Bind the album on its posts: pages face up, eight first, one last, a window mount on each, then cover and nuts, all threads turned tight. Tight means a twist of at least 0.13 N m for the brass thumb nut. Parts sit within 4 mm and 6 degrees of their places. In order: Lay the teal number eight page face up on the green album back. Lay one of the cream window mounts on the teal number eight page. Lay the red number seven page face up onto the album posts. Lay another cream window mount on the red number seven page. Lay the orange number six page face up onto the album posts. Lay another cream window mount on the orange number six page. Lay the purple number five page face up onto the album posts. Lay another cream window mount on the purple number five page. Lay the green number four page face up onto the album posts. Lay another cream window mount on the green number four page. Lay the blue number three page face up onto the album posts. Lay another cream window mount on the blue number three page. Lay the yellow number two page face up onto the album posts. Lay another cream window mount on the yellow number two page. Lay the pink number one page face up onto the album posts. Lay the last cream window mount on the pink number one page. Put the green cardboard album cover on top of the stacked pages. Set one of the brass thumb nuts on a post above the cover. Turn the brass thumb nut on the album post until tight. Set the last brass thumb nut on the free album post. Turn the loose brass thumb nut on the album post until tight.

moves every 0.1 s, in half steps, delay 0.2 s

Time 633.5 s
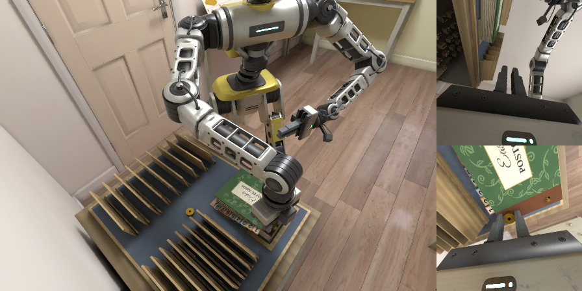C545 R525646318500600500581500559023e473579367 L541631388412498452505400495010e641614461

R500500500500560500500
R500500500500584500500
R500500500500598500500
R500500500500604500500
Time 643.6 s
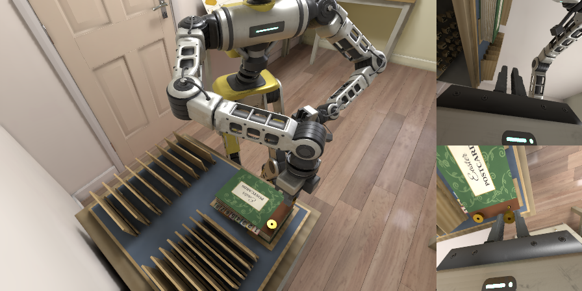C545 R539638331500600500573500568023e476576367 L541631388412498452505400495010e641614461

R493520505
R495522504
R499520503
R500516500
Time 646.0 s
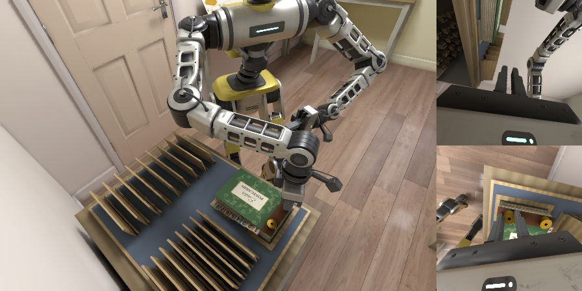C545 R538645333500600500451500413023e475584368 L541631388412498452505400495010e641614461

R498502501500616500500
R498502501500616500500
R498502501500616500500
R498502501500616500500
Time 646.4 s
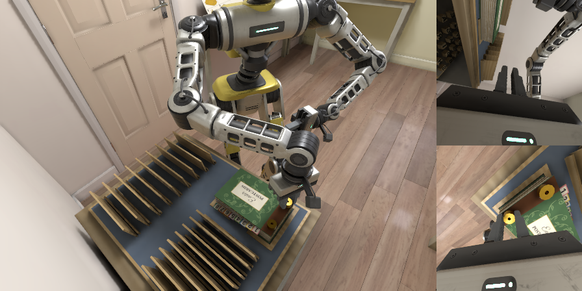C545 R538645333500600500402500481023e475586369 L541631388412498452505400495010e641614461

R498502501500616500500
R498502501500616500500
R498500501500616500500
R500500500500616500500
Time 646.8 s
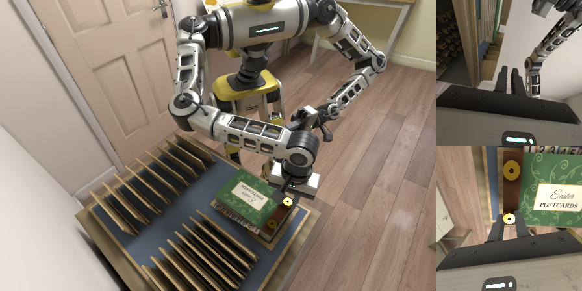C545 R538645333500600500422500562023e475588369 L541631388412498452505400495010e641614461

R500500500500612500500
R500500500500592500500
R499500498500566500500
R499500498500536500500
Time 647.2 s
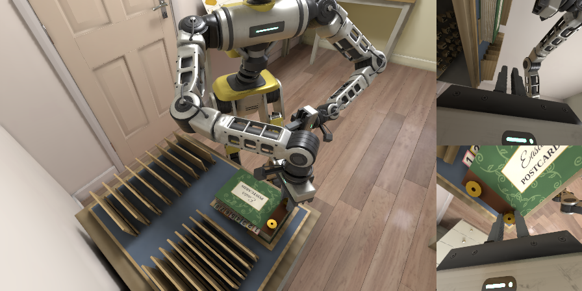C545 R538645333500600500500500600023e476591370 L541631388412498452505400495010e641614461

hold
hold
R500500500500500500510
hold
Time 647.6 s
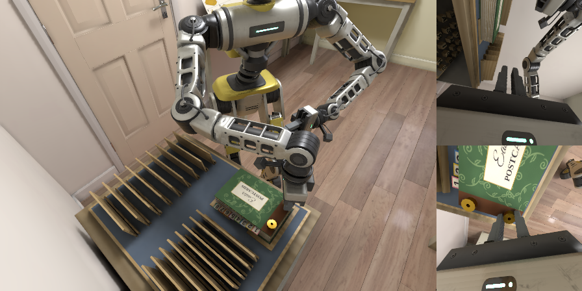C545 R538645333500600500516500599023e476591370 L541631388412498452505400495010e641614461

hold
hold
R500500500500496500500
R500500500500476500500
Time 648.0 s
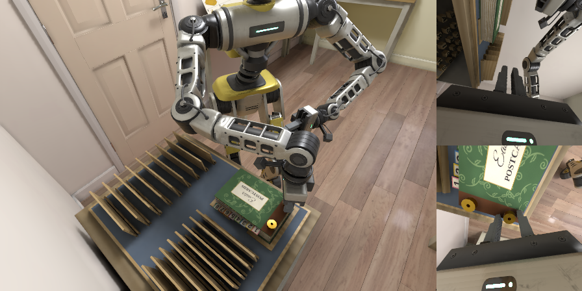C545 R538645333500600500516500599033e476591370 L541631388412498452505400495010e641614461

R500500500500448500500
R500500500500418500500
R500498500500396500500
R500498500500384500500
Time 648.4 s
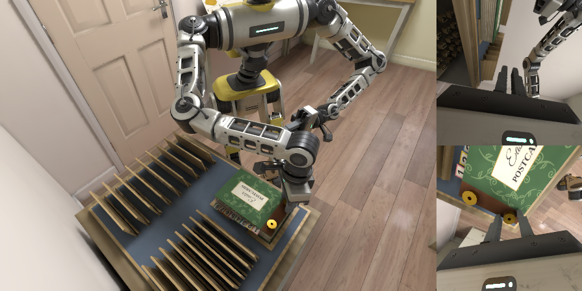C545 R538645332500600500470500595033e476590370 L541631388412498452505400495010e641614461

R501500502500382500500
R500500500500382500500
R500498500500382500500
R500500500500382500500
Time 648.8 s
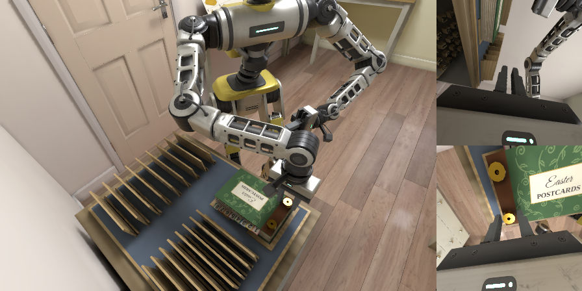C545 R538645333500600500412500548033e475587369 L541631388412498452505400495010e641614461

R500500500500382500500
R500500500500382500500
R500500500500382500500
R500500500500382500500
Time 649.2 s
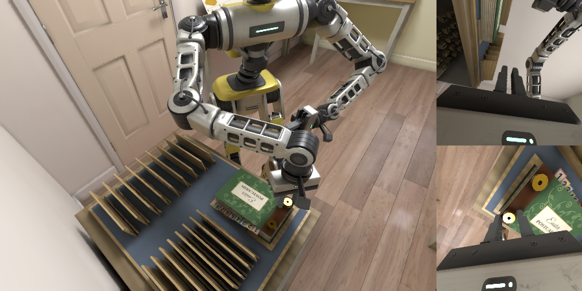C545 R538645333500600500407500462033e475585368 L541631388412498452505400495010e641614461

R499500498500382500500
R497500499500382500500
R498500501500382500500
R500500500500382500500
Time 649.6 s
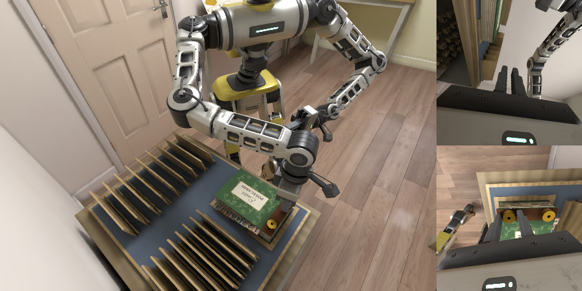C545 R537645332500600500470500405033e475583368 L541631388412498452505400495010e641614461

R502500499500382500500
R502500499500382500500
R500500500500382500500
R500500500500382500500
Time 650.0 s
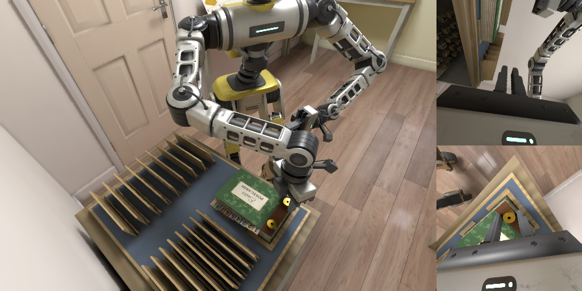C545 R538645332500600500554500416033e475582368 L541631388412498452505400495010e641614461

R500500500500382500500
R500500500500382500500
R500500500500382500500
R500500500500382500500
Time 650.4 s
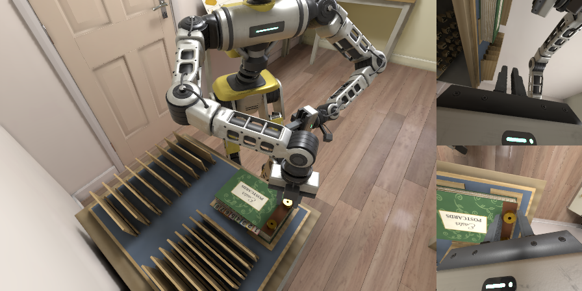C545 R538645333500600500599500489033e475580367 L541631388412498452505400495010e641614461

R500500500500386500500
R500500500500406500500
R500500500500432500467
R500500500500464500500
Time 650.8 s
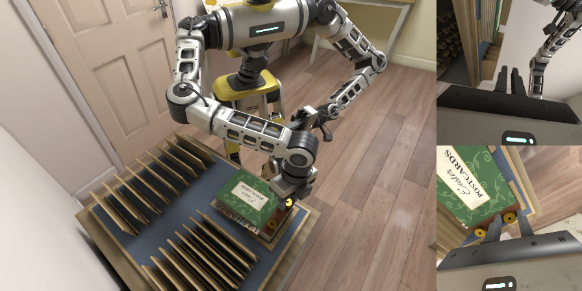C545 R537645332500600500573500568032e475579367 L541631388412498452505400495010e641614461

hold
hold
R500500500500504500500
R500500500500524500500
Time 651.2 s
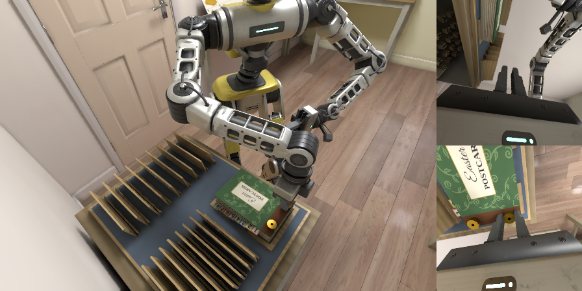C545 R538645333500600500566499575023e475579367 L541631388412498452505400495010e641614461

R500500500500550500500
R500500500500582500500
R500500500500606500500
R500500500500616500500
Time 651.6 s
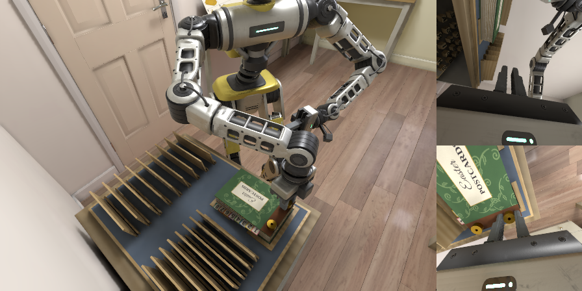C545 R538645333500600500588500547023e475580367 L541631388412498452505400495010e641614461

R500500500500618500500
R498500501500620500500
R497500499500620500500
R497500499500618500500
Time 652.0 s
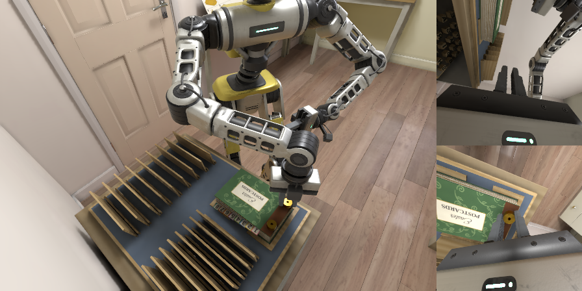C545 R538645333500600500593500463023e475581367 L541631388412498452505400495010e641614461

R498500501500618500500
R498500501500620500500
R498500501500620500500
R497500499500620500500
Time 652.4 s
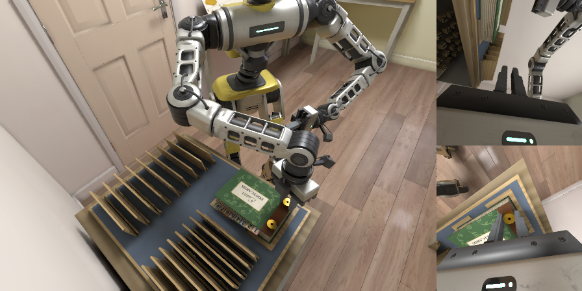C545 R538645333500600500530500405023e475582368 L541631388412498452505400495010e641614461

R497500499500618500500
R497500499500618500500
R498500501500620500500
R498500501500620500500
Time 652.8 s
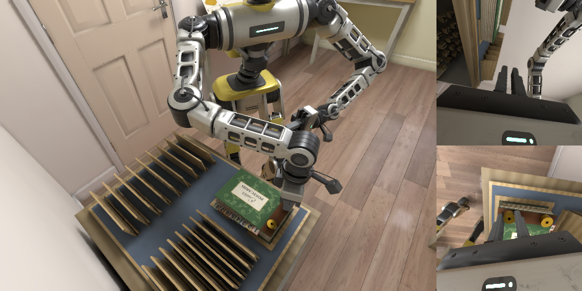C545 R538645332500600500445500416023e475584368 L541631388412498452505400495010e641614461

R498500501500618500500
R498500501500618500500
R498500501500620500500
R498500501500620500500
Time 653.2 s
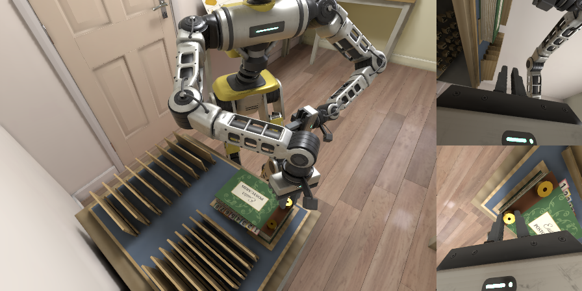C545 R538645332500600500401500490023e475585368 L541631388412498452505400495010e641614461

R498500501500618500500
R498500501500618500500
R500500500500620500500
R500500500498620501500
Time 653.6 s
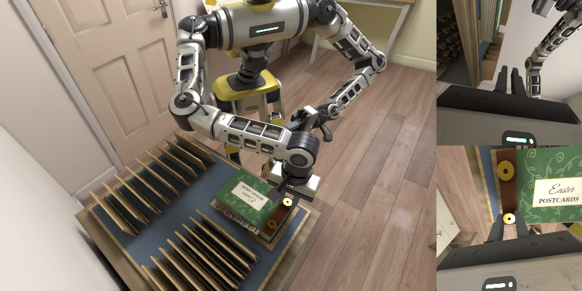C545 R538645332500600500429500571023e476588369 L541631388412498452505400495010e641614461

R500500500498614501500
R500500500500594500500
R500500500500568500500
R500500500498536501500
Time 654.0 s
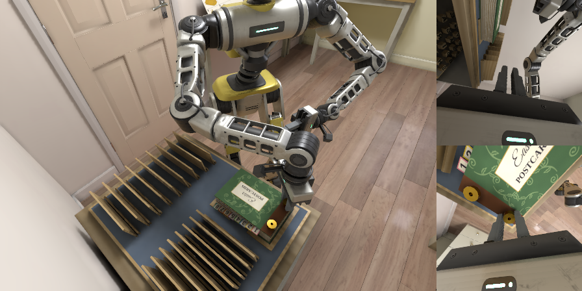C545 R538645333500600500503500600023e476590370 L541631388412498452505400495010e641614461

R500500500500512500500
R500500500500502500500
hold
R500500500500500500510
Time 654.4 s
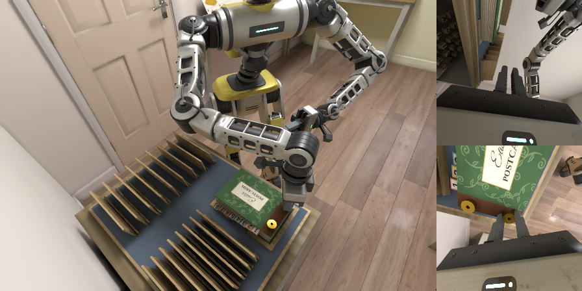C545 R538645333500600500519500598023e476590370 L541631388412498452505400495010e641614461

hold
hold
hold
R500500500500496500500
R500500500500476500500
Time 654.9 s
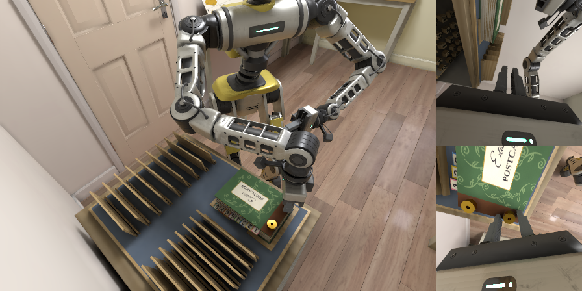C545 R538645333500600500519500598033e476590370 L541631388412498452505400495010e641614461

R500500500500448500500
R499500498500418500500
R500500500500394500500
R500500500500384500500
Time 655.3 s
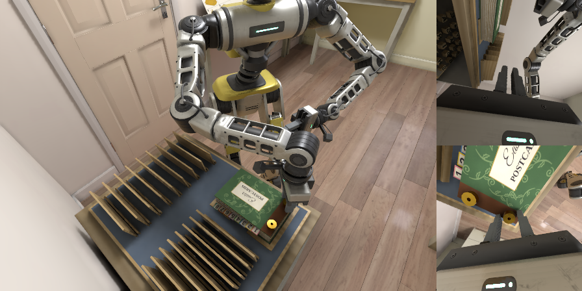C545 R538645332500600500483500598033e476589370 L541631388412498452505400495010e641614461

R500500500500382500500
R500500500500382500500
R500500500500380500500
R500500500500380500500
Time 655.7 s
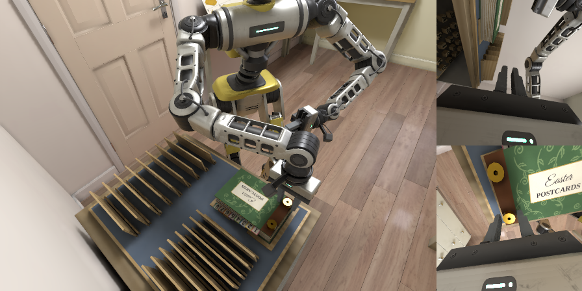C545 R538645333500600500413500550033e475587369 L541631388412498452505400495010e641614461

R500500500500382500500
R500500500500382500500
R500500500500382500500
R500500500500382500500
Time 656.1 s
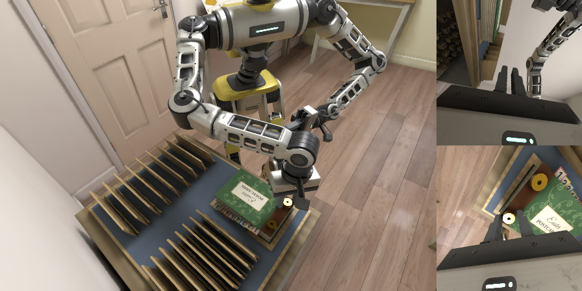C545 R538645333500600500407500464033e475585368 L541631388412498452505400495010e641614461

R500500500500382500500
R500500500500380500500
R500500500500380500500
R500498500500382500500
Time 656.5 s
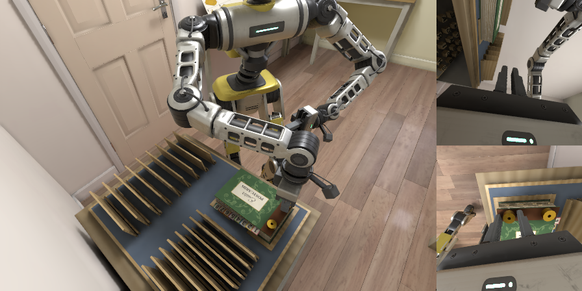C545 R538645333500600500469500405033e475583368 L541631388412498452505400495010e641614461

R500498500502382499500
R500500500502382499500
R500502500500382500500
R500500500500380500500
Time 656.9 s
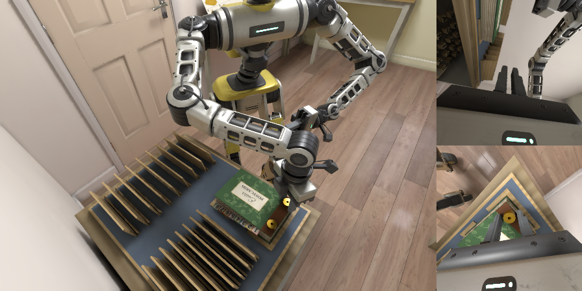C545 R538645333500600500553500415033e475581368 L541631388412498452505400495010e641614461

R500500500500380500500
R500500500500382500500
R500500500500382500500
R499500498500382500500
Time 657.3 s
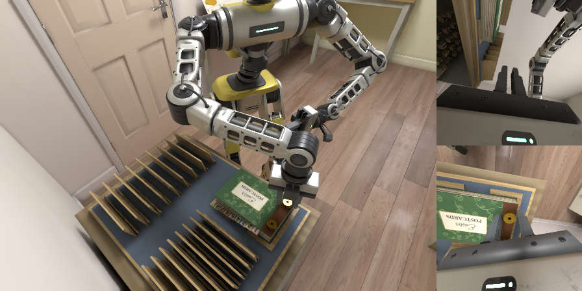C545 R538645333500600500599500488033e475580367 L541631388412498452505400495010e641614461

R500500500500386500500
R500500500500406500500
R500500500500432500467
R500500500500462500500
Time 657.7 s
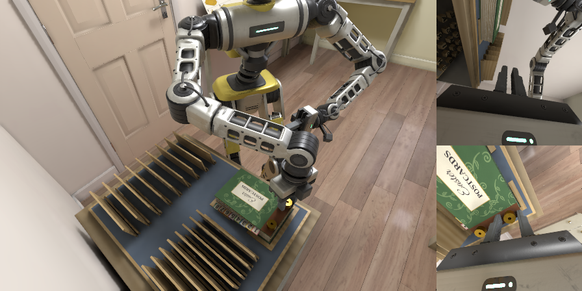C545 R538645333500600500577500564033e475579367 L541631388412498452505400495010e641614461

hold
hold
R500500500500504500500
R500500500500526500500
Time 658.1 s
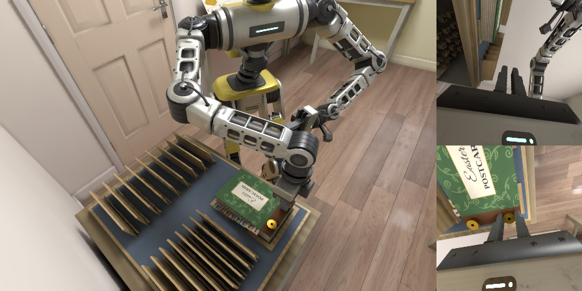C545 R538645333500600500566500575023e475579367 L541631388412498452505400495010e641614461

R500500500500552500500
R500500500500582500500
R500500500500606500500
R500500500500616500500
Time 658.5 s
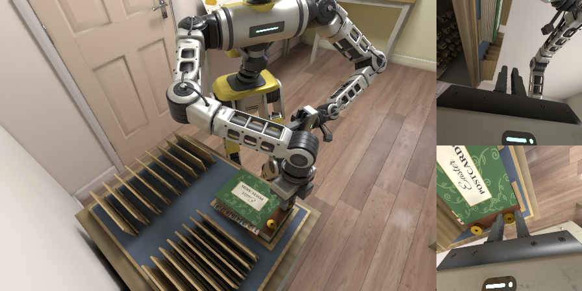C545 R538645333500600500588500547023e475579367 L541631388412498452505400495010e641614461

R500500500500618500500
R498500501500618500500
R498500501500618500500
R498500501500620500500
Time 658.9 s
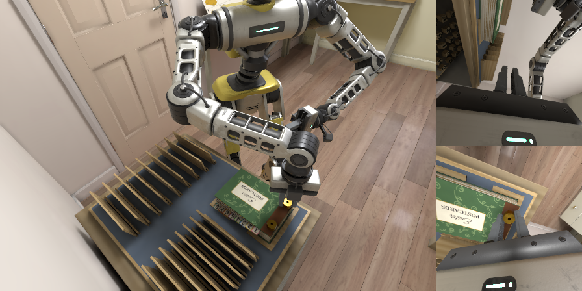C545 R538645333500600500588500453023e475581367 L541631388412498452505400495010e641614461

R497500499500620500500
R497500499500618500500
R497500499500618500500
R498500501500620500500
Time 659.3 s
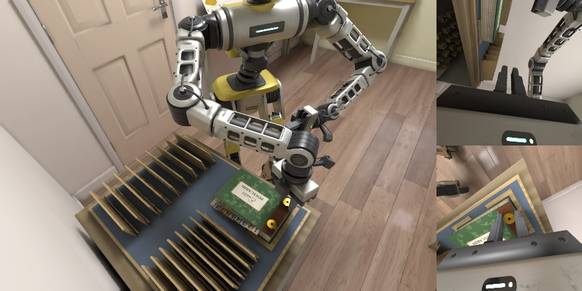C545 R538645332500600500530500405023e475582368 L541631388412498452505400495010e641614461

R498500501500620500500
R498500501500620500500
R498500501500618500500
R498500501500618500500
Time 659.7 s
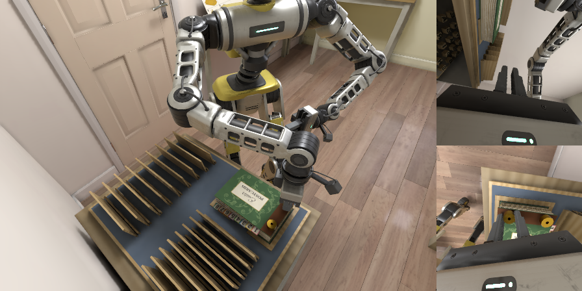C545 R538645332500600500445500417023e475583368 L541631388412498452505400495010e641614461

R498500501500620500500
R498500501500620500500
R498500501500618500500
R498500501500618500500
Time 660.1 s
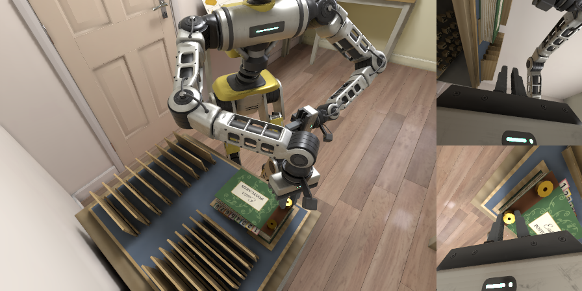C545 R538645332500600500400500501023e475585368 L541631388412498452505400495010e641614461

R498500501500620500500
R498500501500620500500
R500500500500618500500
R500500500500618500500
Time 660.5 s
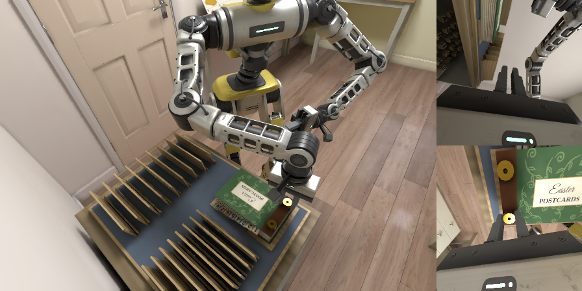C545 R538645333500600500429500571023e475587369 L541631388412498452505400495010e641614461

R500500500500614500500
R500500500500594500500
R500500500500568500500
R500500500500538500500
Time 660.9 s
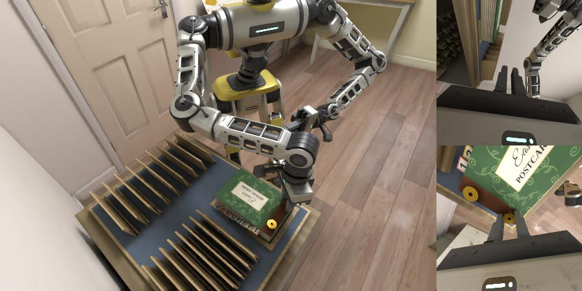C545 R538645333500600500502500600023e476589370 L541631388412498452505400495010e641614461

hold
hold
hold
R500500500500500500510
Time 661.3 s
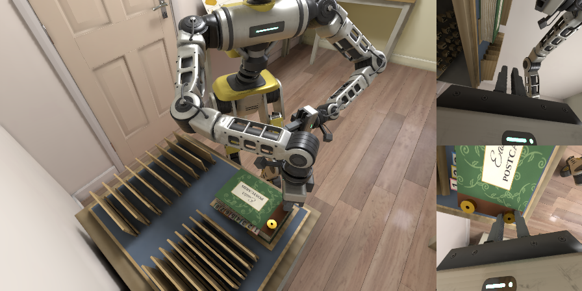C545 R538645333500600500519500598023e476590370 L541631388412498452505400495010e641614461

hold
hold
hold
R500500500500486500500
R500500500500462500500
